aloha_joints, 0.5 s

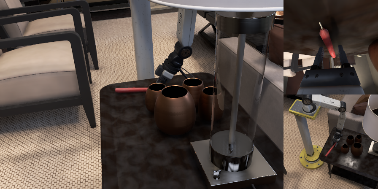R joints -22 107 83 110 -30 -164, 337 -3 541, -11 -55 -83, 98 -19 0, 38. Camera 1315 -165 1069, -87 9 -49, 14 99 -8
[-0.389, 1.863, 1.444, 1.912, -0.521, -2.855, 0.56]

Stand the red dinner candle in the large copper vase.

[-0.388, 1.864, 1.443, 1.911, -0.521, -2.855, 0.00]
